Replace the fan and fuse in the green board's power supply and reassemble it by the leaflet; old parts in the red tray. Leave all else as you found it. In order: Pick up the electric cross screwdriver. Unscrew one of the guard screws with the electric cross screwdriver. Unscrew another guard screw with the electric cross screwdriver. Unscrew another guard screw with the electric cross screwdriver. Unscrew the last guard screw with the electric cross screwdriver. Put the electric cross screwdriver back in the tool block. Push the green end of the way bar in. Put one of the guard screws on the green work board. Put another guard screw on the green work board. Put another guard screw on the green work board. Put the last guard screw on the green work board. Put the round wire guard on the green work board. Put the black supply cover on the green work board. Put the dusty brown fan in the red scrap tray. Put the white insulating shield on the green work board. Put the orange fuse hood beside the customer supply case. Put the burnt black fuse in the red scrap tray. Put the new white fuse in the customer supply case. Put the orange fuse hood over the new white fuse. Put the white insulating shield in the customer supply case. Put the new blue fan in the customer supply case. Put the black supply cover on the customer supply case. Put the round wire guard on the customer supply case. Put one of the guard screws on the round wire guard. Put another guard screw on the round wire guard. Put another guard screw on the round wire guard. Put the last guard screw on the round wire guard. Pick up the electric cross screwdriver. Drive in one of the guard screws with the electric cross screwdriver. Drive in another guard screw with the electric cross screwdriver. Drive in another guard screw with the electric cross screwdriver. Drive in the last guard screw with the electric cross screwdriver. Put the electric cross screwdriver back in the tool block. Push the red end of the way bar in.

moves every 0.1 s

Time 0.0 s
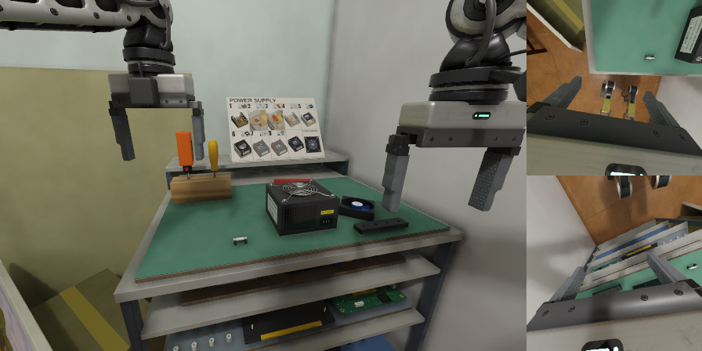C518 R557533311500600500400500497110e604494259 L458522338500600500600500504110e429488275 E498518

hold
R500499500 L500499500
R500495500e500495500 L500495500e500495500
R500490500e500490500 L500491500e500490500
R500486500e500486500 L500486500e500485500
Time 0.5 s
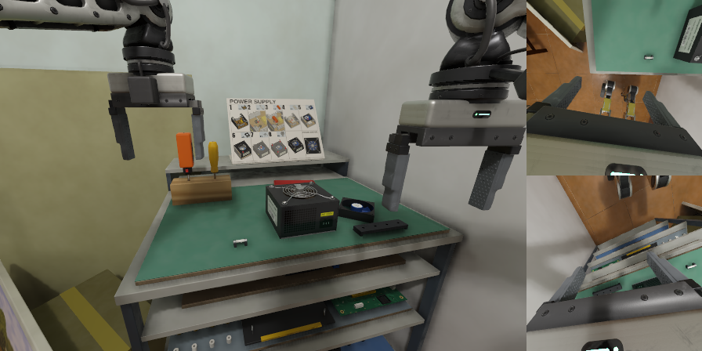C518 R557532311500600500400500497110e604494259 L458522338500600500600500504110e429488275 E498518

R500483500e500482500 L500482500e500482500
R500479500e500479500 L500478500e500480500
R500475500e499478500 L500475500e502479501
R500474500e499478500 L500475500e502479501
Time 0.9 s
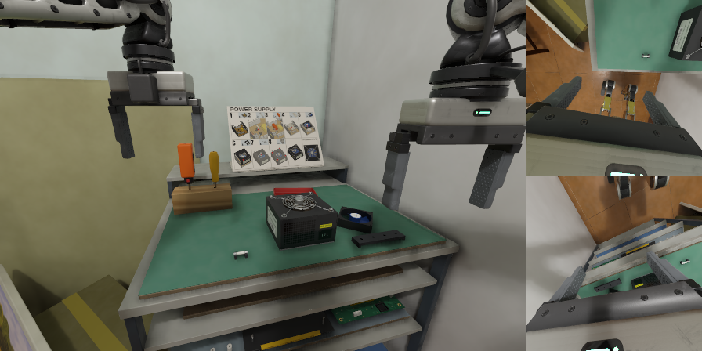C518 R557531311500600500400500497110e604494259 L458521338500600500600500503110e429488275 E498518

R500478500e499479500 L500478500e501479500
R500480500e500480500 L500481500e500480500
R500480500e500480500 L500480500e500480500
R500479500e500479500 L500479500e500480500
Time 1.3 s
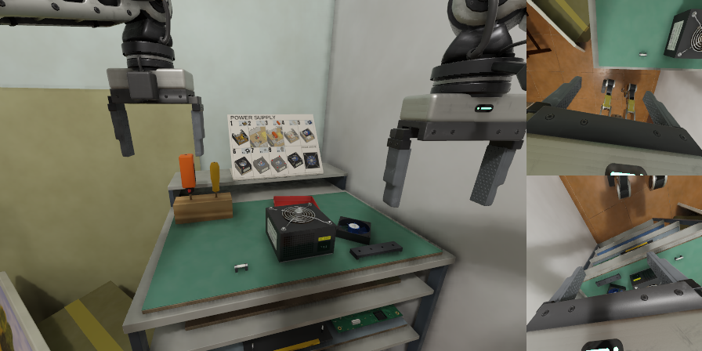C518 R557531311500600500400500496110e604493259 L458520337500600500600500503110e430488275 E498518

R500481500e500479500 L500481500e500480500
R500480500e500480500 L500481500e500480500
R500480500e500480500 L500480500e500480500
R500481500e500480500 L500481500e499480500
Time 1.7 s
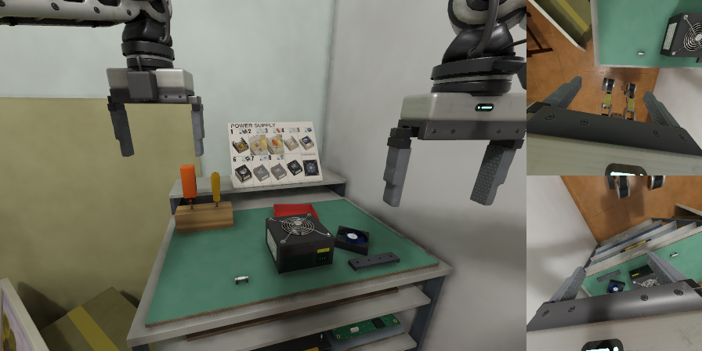C518 R557531311500600500400500497110e604493259 L458520337500600500600500503110e430488275 E498518

R500481500e500480500 L500480500e500480500
R500481500e500480500 L500480500e500480500
R500480500e500480500 L500480500e500480500
R500480500e500480500 L500481500e499480500
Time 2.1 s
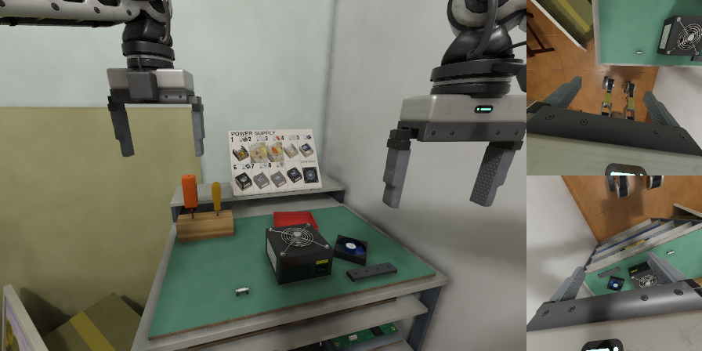C518 R557531311500600500400500497110e604493259 L458520337500600500600500503110e430488275 E498518

R500480500e500480500 L500481500e500480500
R500480500e500481500 L500480500e500480500
R500481500e500481500 L500480500e500480500
R500480500e500480500 L500480500e500480500
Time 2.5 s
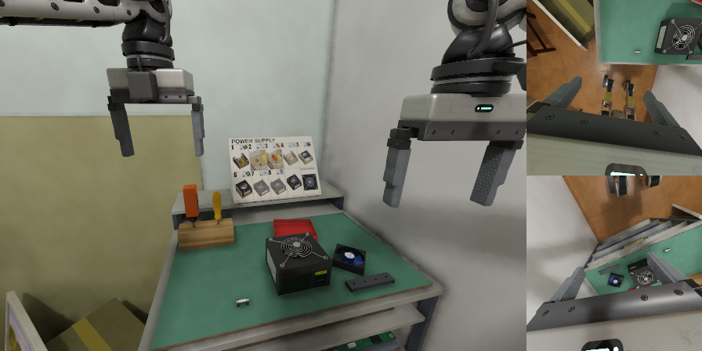C518 R557531311500600500400500497110e604492259 L458520337500600500600500503110e430487275 E498518

R500480500e500480500 L500480500e500480500
R500480500e500480500 L500480500e500480500
R500481500e500480500 L500481500e500480500
R500481500e500480500 L500481500e500480500
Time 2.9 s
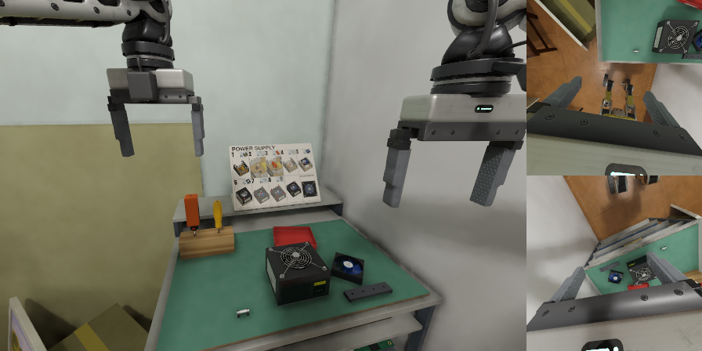C518 R557531311500600500400500497110e604492259 L458520337500600500600500504110e430487275 E498518

R500482500e501481500 L500482500e499480500
R500485500e502482501 L500485500e497480500
R500490500e502487501 L500490500e497485500
R500495500e500493500 L500495500e499493500
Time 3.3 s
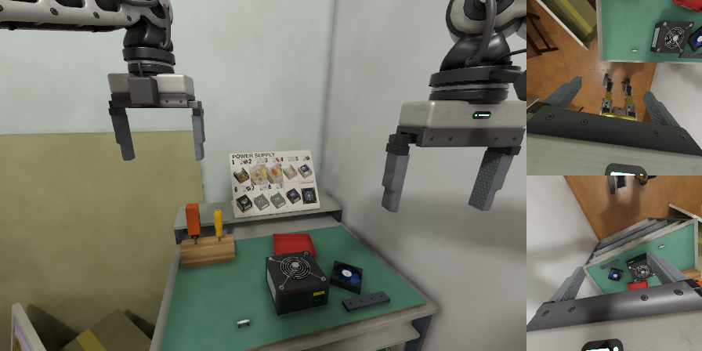C518 R557532311500600500400500497110e604493260 L458522338500600500600500504110e429487275 E498518

hold
hold
hold
R502502498502501501500
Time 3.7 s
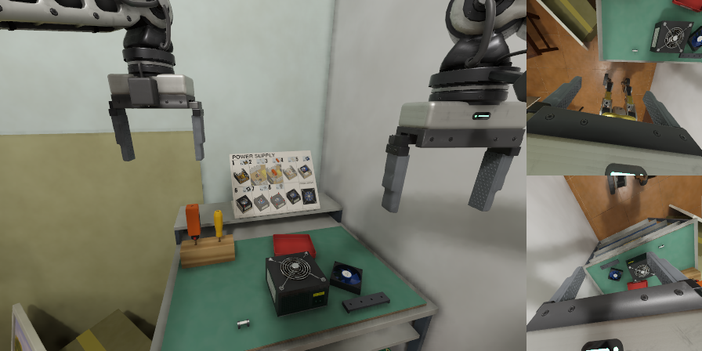C518 R557533311500600500400500497110e604494259 L458522337500600500600500504110e429488275 E498518

R505506496504503503500
R507509493506504506500
R507512490508504508500
R504515488509505510500
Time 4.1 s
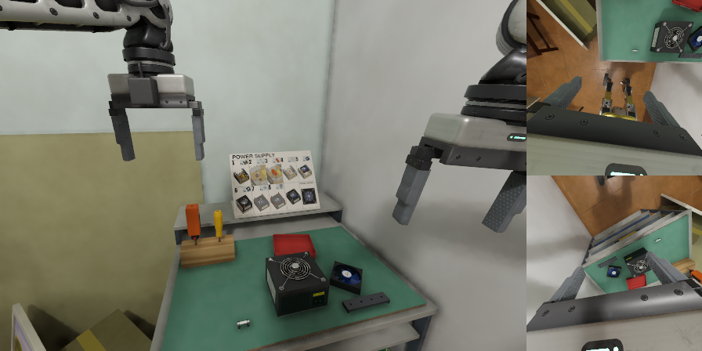C518 R559538308490599511401490502110e612500253 L458522337500600500600500503110e429488275 E498518

R499516487510505511500
R495516486510503512500
R492514487509502512500
R491511488507502511500
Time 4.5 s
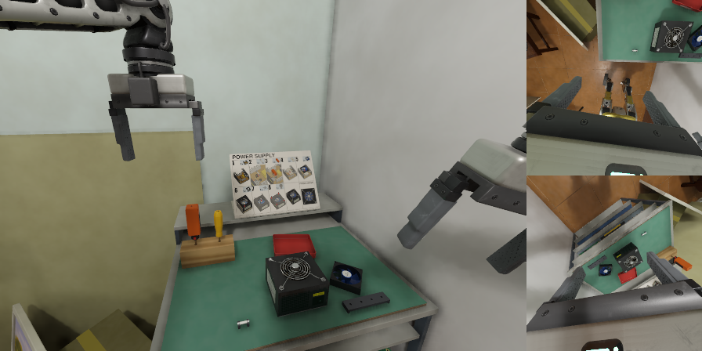C518 R557544302474593526404472504110e623514245 L458522337500600500600500503110e429488275 E498518

R491507491505501508500
R494504495503500504500
hold
R499500499
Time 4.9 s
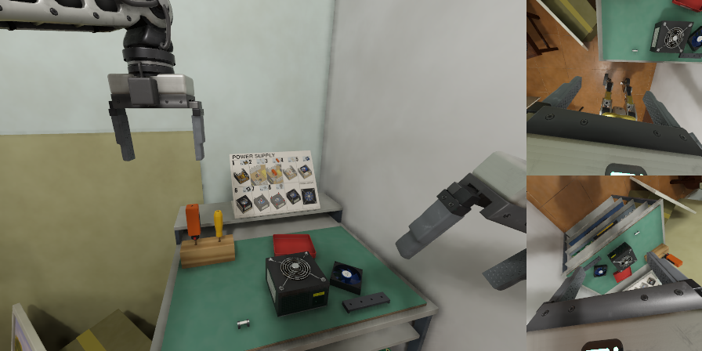C518 R555546300469590530406466504110e626520242 L458522337500600500600500504110e429488275 E498518

hold
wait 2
R501501501500500501500
R503503502500501501500
R506506504499503502500
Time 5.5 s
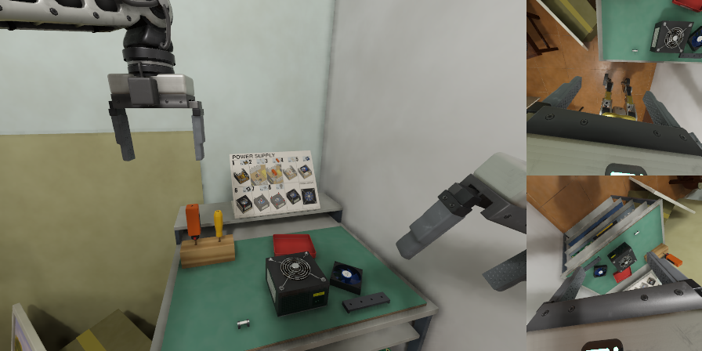C518 R555546300468590530406466504110e626521242 L458522337500600500600500503110e429488275 E498518

R508510505499504503500
R511514507499505504500
R513518508498506504500
R515523508497507505500
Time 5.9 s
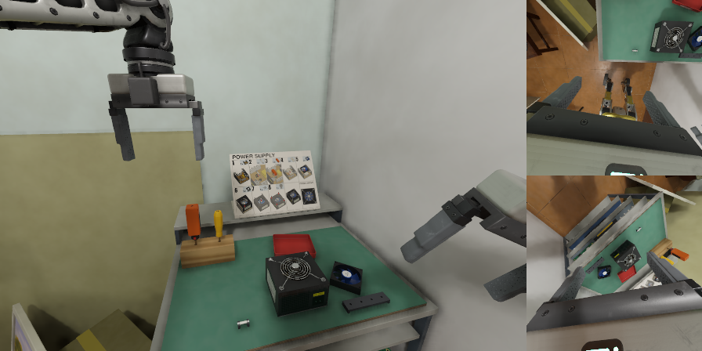C518 R560552303465589530409461512110e628529240 L458522337500600500600500503110e429488275 E498518

R516528508496508506500
R516532507495510506500
R515537506495510506500
R513542503494510507500e500542489
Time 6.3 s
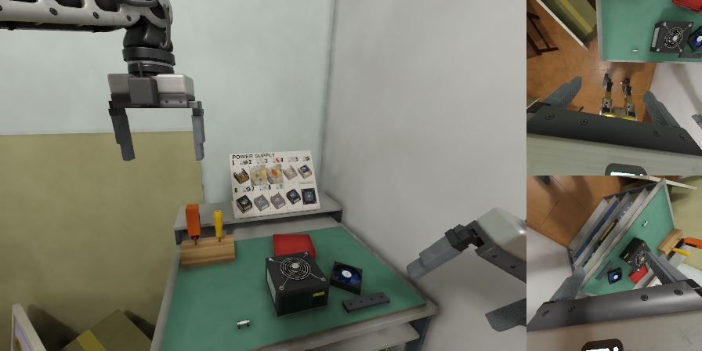C518 R567567306461587529416453527110e630543237 L458522337500600500600500503110e429488275 E498518

R511547500493511507500e497545487
R507550498493511507500e493545486
R501554494492510507500e490546484
R496555490492510507500e486547482
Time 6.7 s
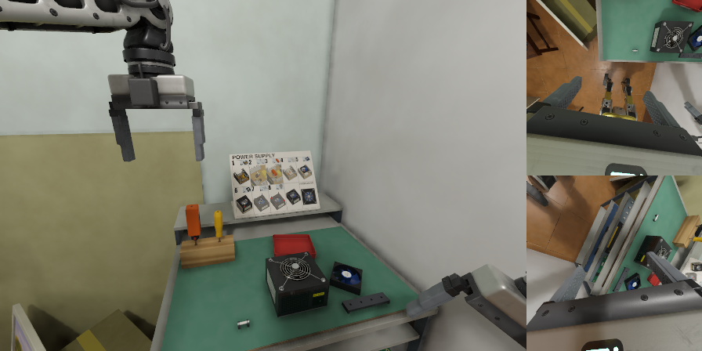C518 R570589305455586526428448546110e627564231 L458522337500600500600500504110e429488275 E498518

R490555487491510508500e481547480
R484555484491509508500e476545479
R477553481491508508500e472543479
R470549479491507508500e469541478
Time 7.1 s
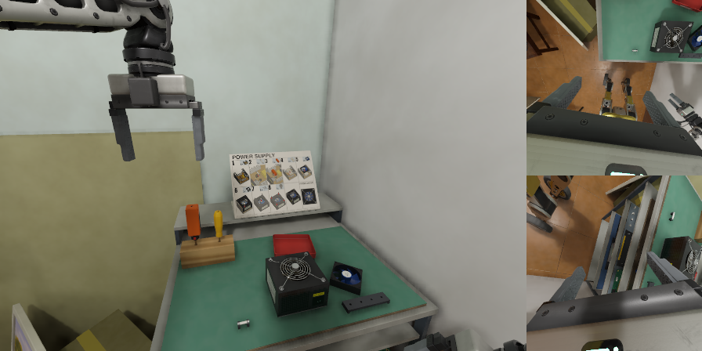C518 R564611299449583522440447560110e617584221 L458522337500600500600500503110e429488275 E498518

R465544477491507508500e466537478
R461538477492506508500e463533478
R457533477492505507500e460529479
R454527478493505507500e459525480
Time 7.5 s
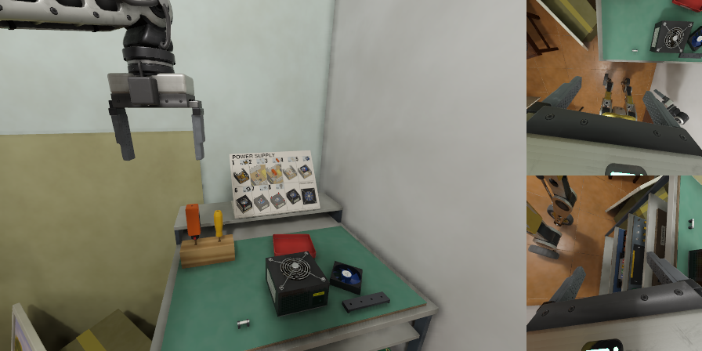C518 R545631288440578516454450574110e600599212 L458522337500600500600500503110e429488275 E498518

R453520479494504508500e459520481
R453514481494504508500e459517483
R455509484495504507500e460513485
R457504486496503506500e462510487
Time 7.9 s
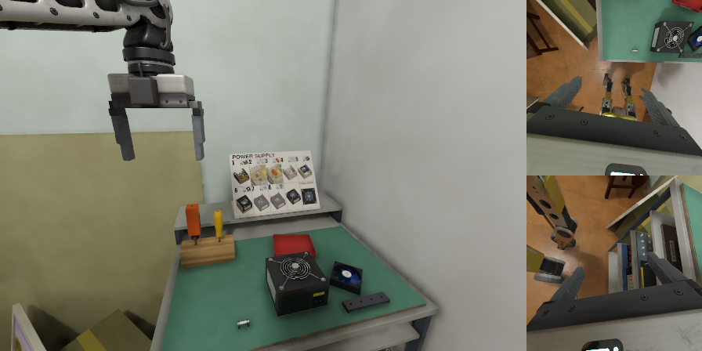C518 R525638280432572513465452581110e582607204 L458522337500600500600500504110e429488275 E498518

R460500488497503506500e465506489
R463498491497503506500e468504491
R468496493497502505500e472503493
R473495495498502504500e476502494
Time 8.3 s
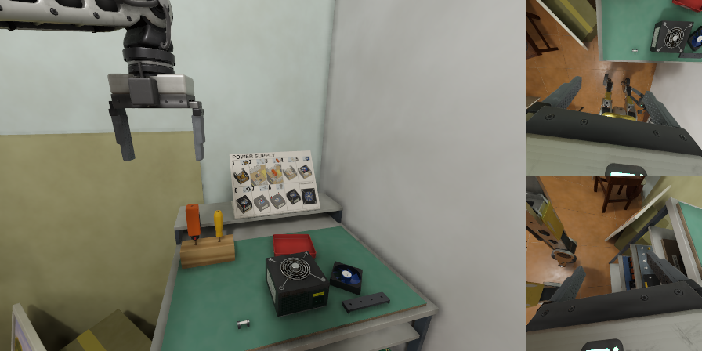C518 R508638276426566513472453584110e568609199 L458522337500600500600500503110e429488275 E498518

R478495496499502503500e480500495
R483495497499501503500e485500496
R489496498e490500498
R494498499500500501500
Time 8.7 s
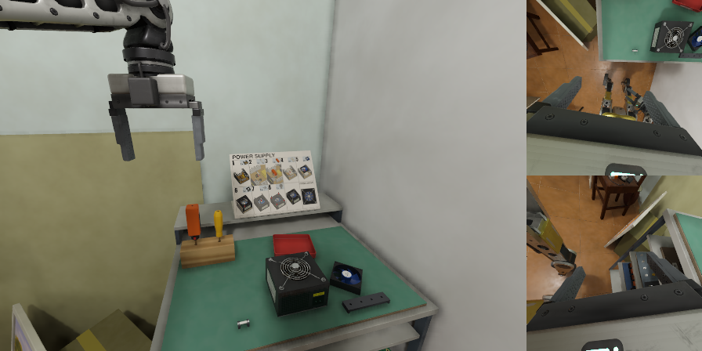C518 R500636274424564513476453585110e561610198 L458522337500600500600500503110e429488275 E498518

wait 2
R500500500
hold
L498501500500499500465
L491504498500495500500
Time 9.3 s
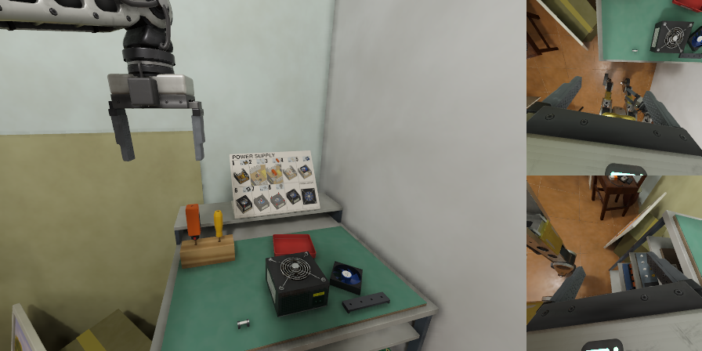C518 R500635274424563513476453585110e560609198 L457522337500600500600500504098e428488275 E498518

L481508497500491500500e479504497
L472511495500487500500
L467514494500484500500
L467514493500483500500
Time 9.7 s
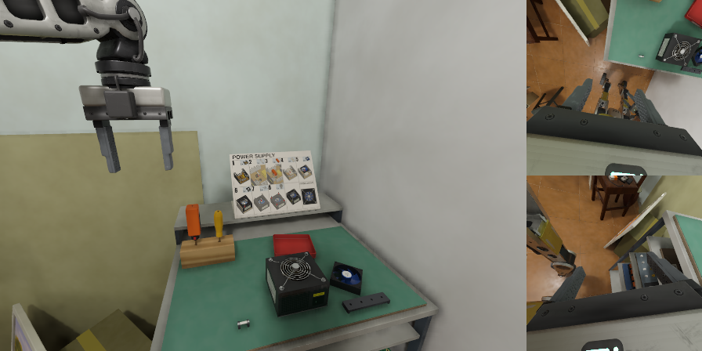C518 R500636274424563513476453585110e561609198 L447527335500600500597500523075e418489271 E498518

L467514493500483500500e472509490
L467514494500484500500e473511491
L470513495500485500500
L477510496500488500500
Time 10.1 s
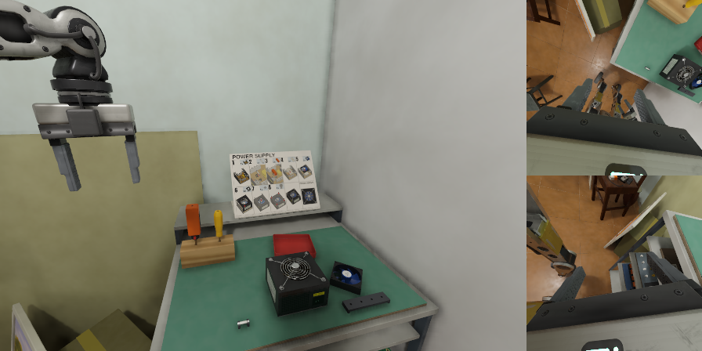C518 R500635274424563513476453585110e561609198 L432533333500600501589500546075e407493267 E498518

L484507497500492500500e486509497
L491503498500496500500e490508500
hold
hold
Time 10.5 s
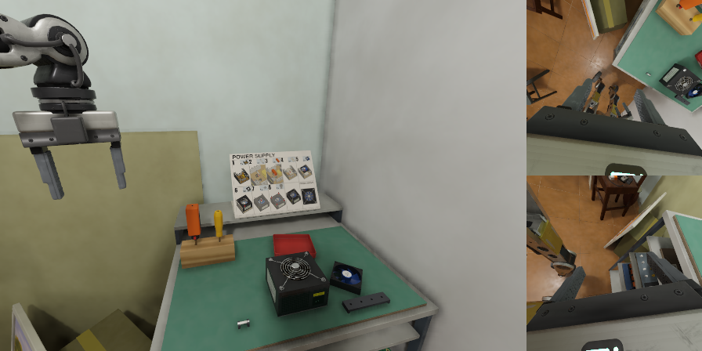C518 R500635274424563513476453585110e561609198 L428535332500600500585500553075e402496266 E498518

hold
hold
hold
Re509500503
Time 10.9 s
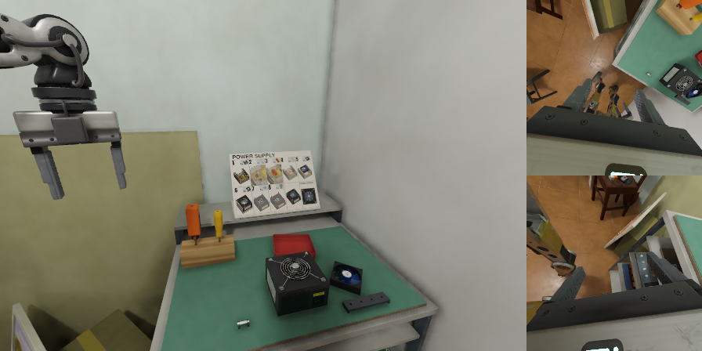C518 R500635274424563513476453585110e560609198 L428535332500600500585500553075e402496266 E498518

Re519501506
Re522501507
hold
hold
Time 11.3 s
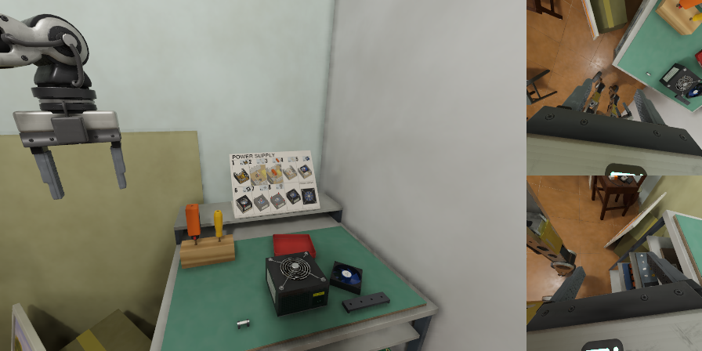C518 R500635274424563513476453585110e568610200 L428535332500600500585500553075e402496266 E498518

hold
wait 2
B500500496
B500500490
B501500482
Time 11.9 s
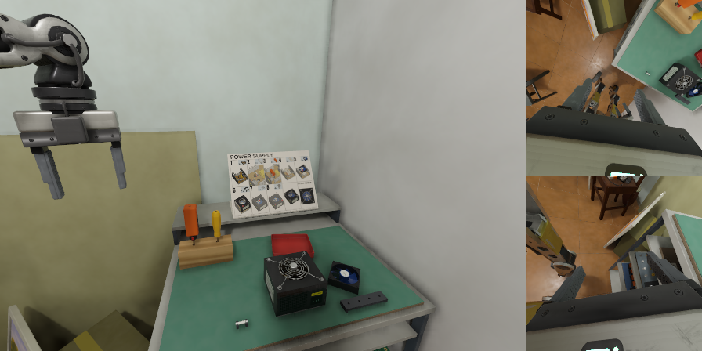C518 R500635274424563514476453585110e568610200 L428535332500600501585500553075e402496266 E498518

B501500475
L501501501 B501500468
B501500462
B501500455
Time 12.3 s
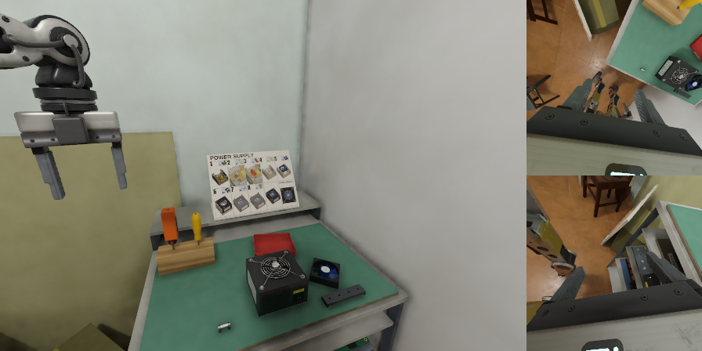C518 R500635274424563513476453585110e567610199 L428535332500600500585500553075e403496268 E498518

B502500449
R501500500500501500500 B502500444
L501500501 B502500439
R500500500 B502500434
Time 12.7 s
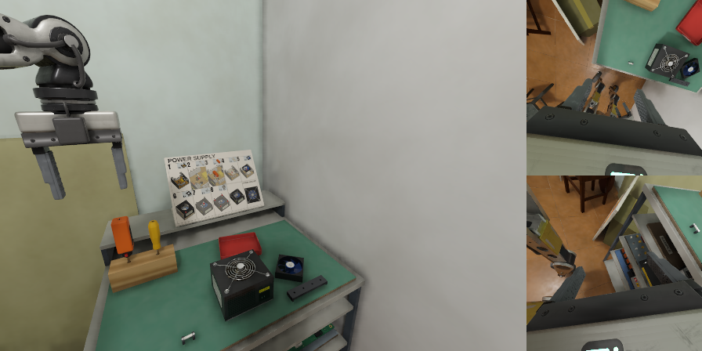C518 R500635274424563514477453585110e568610199 L428535332500600500585500553075e403496266 E498518

B502500430
B502500426
B503500423
B503499421
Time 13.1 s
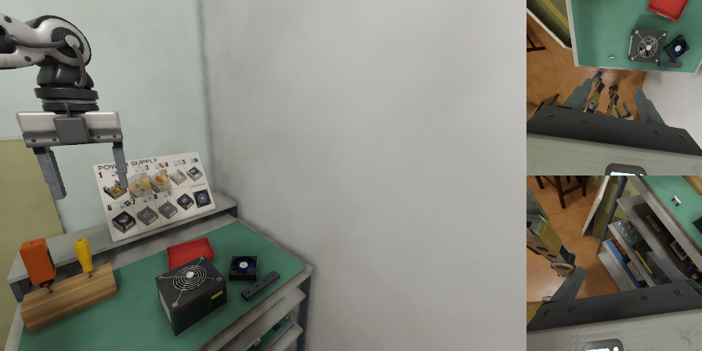C518 R500635274424563514477453585110e567610200 L428535332500600500585500553075e403496266 E498518

B503499420
B502500418
B502500418
L500500500500500500500 B503500418
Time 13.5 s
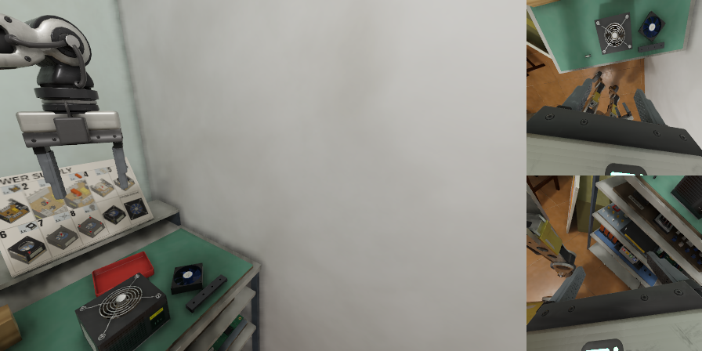C518 R500635274424563514477453585110e567610200 L428535332500600500585500553075e403496266 E498518

B503500419
B502500421
B502500423
B502500426
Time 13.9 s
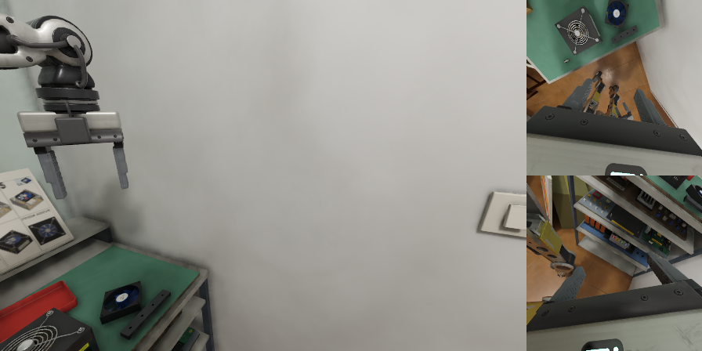C518 R500635274424563514477453585110e567610200 L428535332500600500585500553075e403496266 E498518

B503500429
L499500500 B503500433
B502500438
B501499443
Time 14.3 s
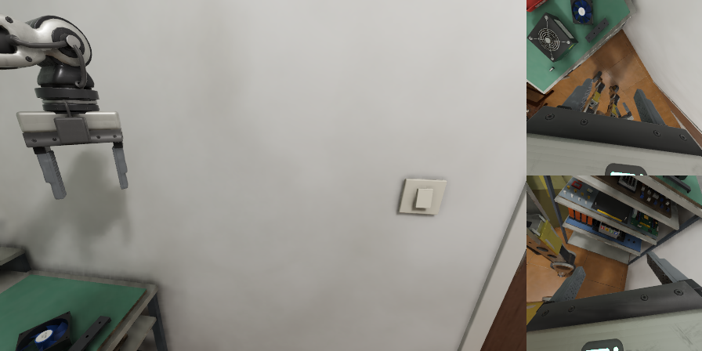C518 R500635274424563514477453585110e567610199 L428535332500600500585500553075e403496266 E498518

B501499449
B502500454
B502501460
L499500500 B501500467
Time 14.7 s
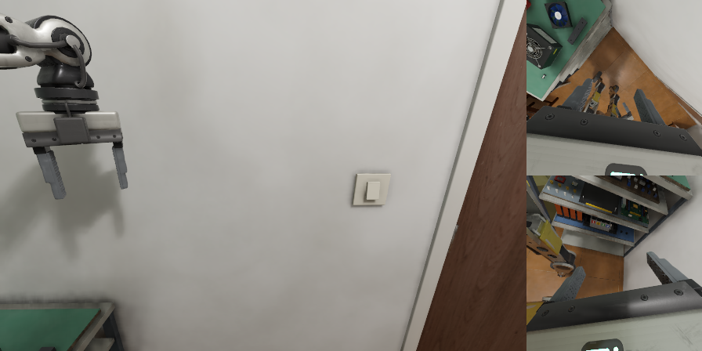C518 R500635274424563514477453585110e567610199 L428535332500600500585500553075e403496266 E498518

B500500475
L500499499 B500500482
L499500499 B501500488
R499500500
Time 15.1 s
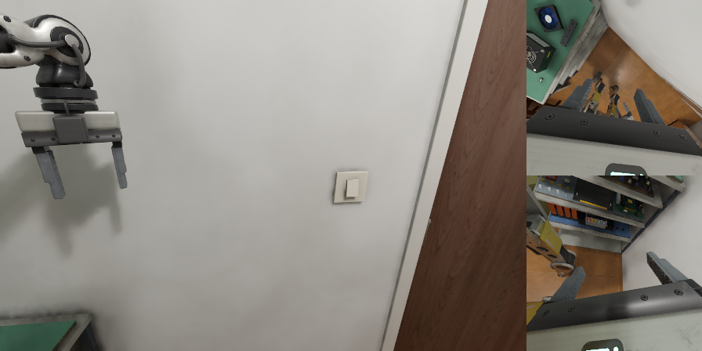C518 R500635274424563514477453585110e567610200 L428535332500600500585500553075e403496266 E498518

B502500504
R500500500500499500500 B506500513
L499500500 B510500522
R499501501 L499501501 B515500530
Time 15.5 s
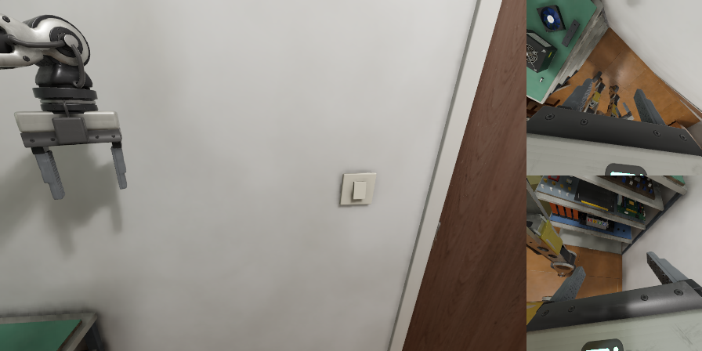C518 R500635274424563514476453585110e567610200 L428535332500600500585500553075e402496266 E498518

B519501538
L499500500 B522501545
L499500500500499500500 B525501552
L499500500 B528501559
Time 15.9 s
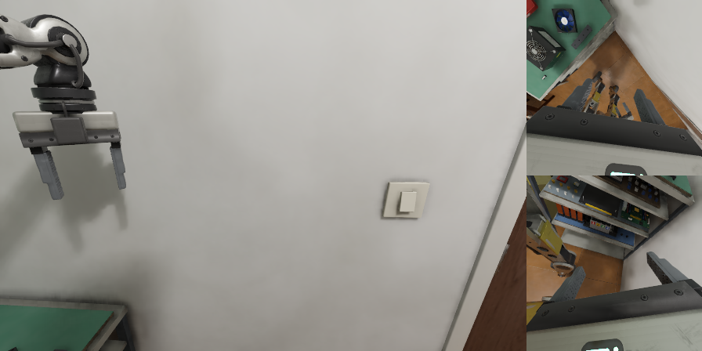C518 R499636274424563513476453585110e567610200 L428535332500600500585500553075e402496266 E498518

B531502565
B534503570
B535503574
B536502576
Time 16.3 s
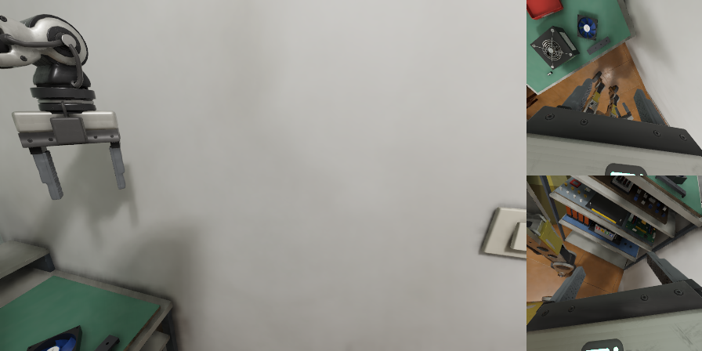C518 R499636274424563513476453585110e567610200 L427535332500600500585500553075e402496266 E498518

L500500499 B538502578
B539503580
B538503580
B537503579
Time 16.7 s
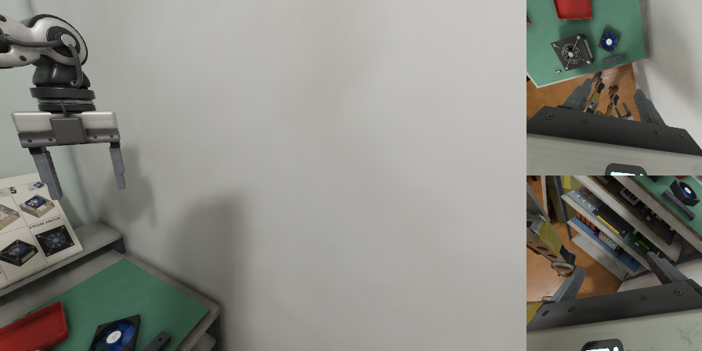C518 R499636274424563513476453585110e567610200 L427535332500600500585500553075e402496265 E498518

B537503577
B536503575
B534502571
B531502566
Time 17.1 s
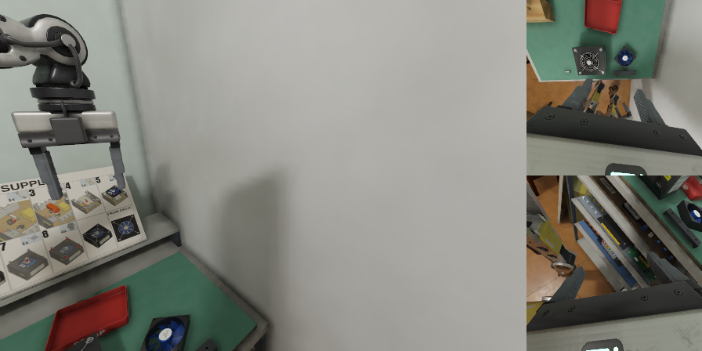C518 R499636274424563513476453585110e567610200 L427535332500600500585500553075e402496265 E498518

B529501560
B526501554
B523501548
B519501540
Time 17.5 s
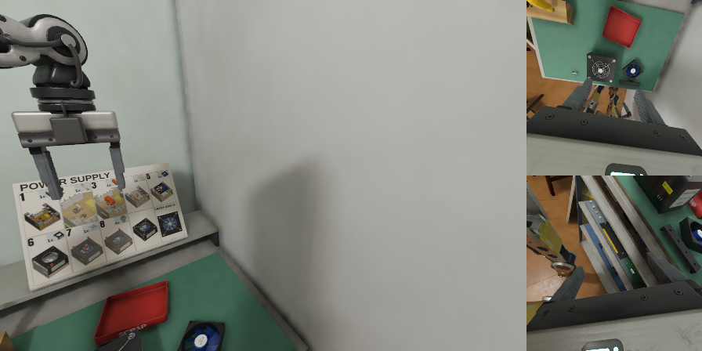C518 R499636274424563513476453585110e567610200 L427535332500600500585500553075e402496265 E498518

L500499500 B515501532
L501499500 B511500523
B507500515
R501500500 L502500500
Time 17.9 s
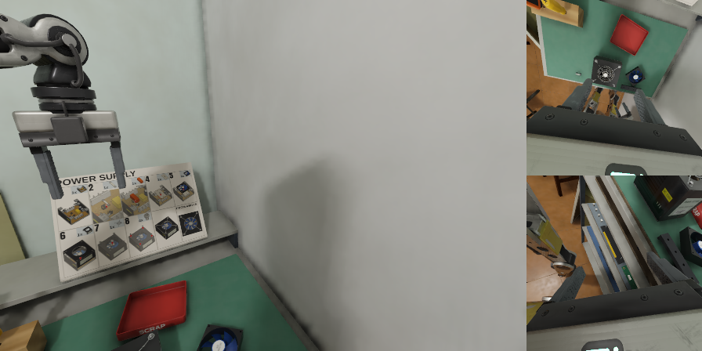C518 R499636274424563513476453585110e567610200 L428535332500600500585500553075e402496266 E498518

hold
hold
hold
R500500500
